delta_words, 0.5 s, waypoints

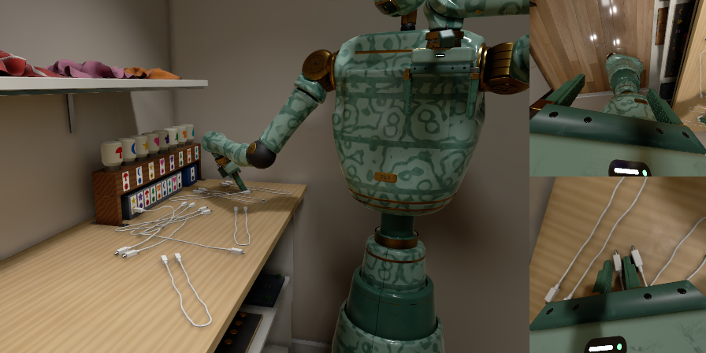R -84 394 1523, 48 86 15, 29 0 -96, 21. L 355 54 846, 0 100 0, -83 0 56, 110. Base. Camera 412, 0 22 97, 100 0 0

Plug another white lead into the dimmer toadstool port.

R right 0 close 21 L right 0 B500500500
